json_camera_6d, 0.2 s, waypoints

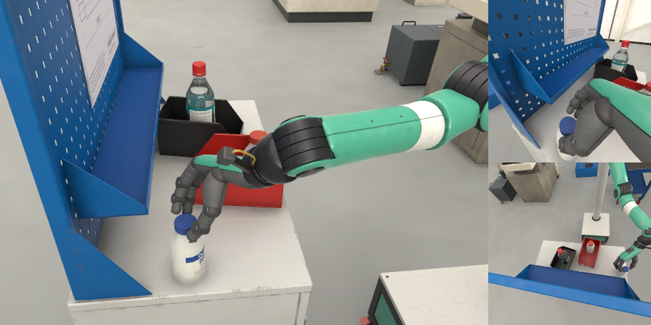R -99 99 722, -48 82 32, -41 -53 74, 52, tips 22 22 154, 29 94 155, 6 95 155. Camera 631, 2 -82 -57
{"arm": {"position": [-0.099, 0.099, 0.722], "rotation": [-0.776, -0.221, -0.591, -0.414, -0.529, 0.741], "gripper": 0.052, "thumb": [0.022, 0.022, 0.154], "index": [0.029, 0.094, 0.155], "middle": [0.006, 0.095, 0.155]}}

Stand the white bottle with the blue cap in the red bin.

{"arm": {"position": [-0.102, 0.102, 0.723], "rotation": [-0.775, -0.223, -0.592, -0.414, -0.528, 0.741], "gripper": 0.050, "thumb": [0.022, 0.022, 0.153], "index": [0.029, 0.093, 0.155], "middle": [0.006, 0.093, 0.154]}}
